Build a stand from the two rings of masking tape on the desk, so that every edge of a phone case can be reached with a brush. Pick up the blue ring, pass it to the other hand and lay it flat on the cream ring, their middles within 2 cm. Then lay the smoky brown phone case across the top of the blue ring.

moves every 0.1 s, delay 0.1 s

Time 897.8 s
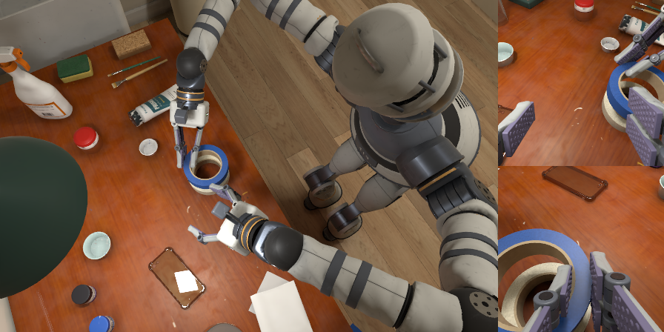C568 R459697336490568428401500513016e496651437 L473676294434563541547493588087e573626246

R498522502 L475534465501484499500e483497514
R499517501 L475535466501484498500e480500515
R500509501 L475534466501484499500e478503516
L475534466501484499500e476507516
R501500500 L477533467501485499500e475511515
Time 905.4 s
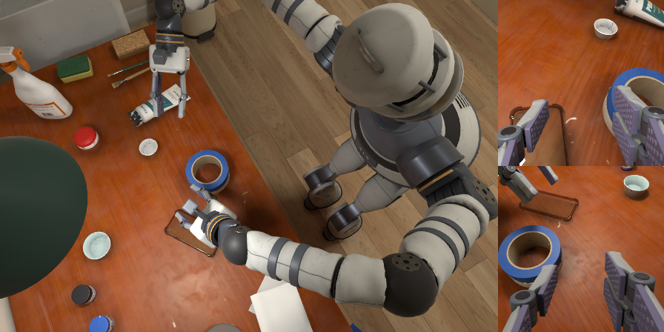C568 R449677362491567427401500512044e504654448 L464692312448566554562486577060e554631260

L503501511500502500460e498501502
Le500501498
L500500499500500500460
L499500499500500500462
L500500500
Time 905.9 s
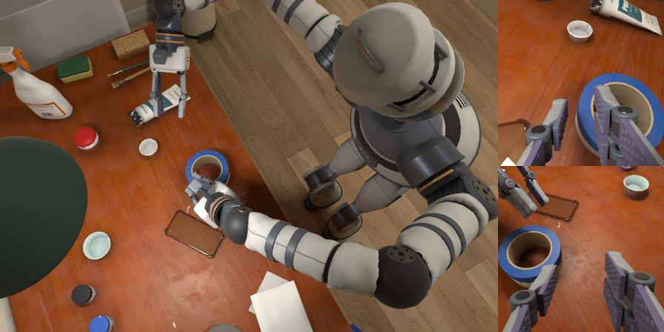C568 R449677362491567427401500512044e504654448 L466692317450566555565487575018e553631261

hold
hold
L499505491500497500540
L498510481500495500540
L497515470501492501540
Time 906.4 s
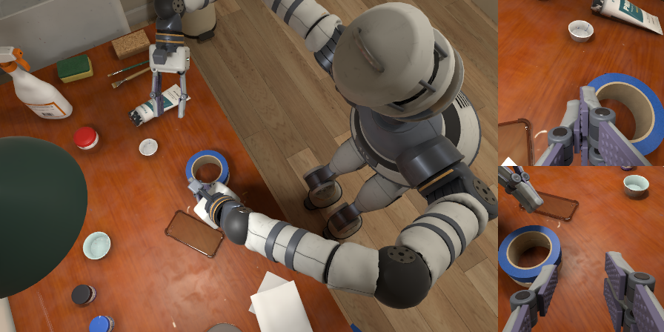C568 R449677362491567427401500512044e504654448 L465694315448566554563487577000e554632259

L496519463501490501540
L496521461501489501540
L496520463501489501540
L497515470500491501540
L498510480500494500536
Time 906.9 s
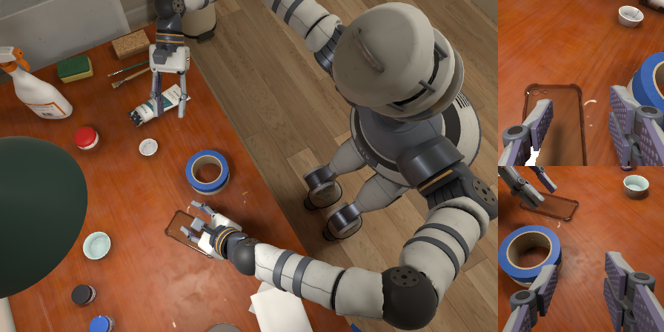C568 R449677362491567427401500512044e504654448 L463704295437564544547486587084e557637252

L499505491500497500500
L499502497
hold
hold
L499507500
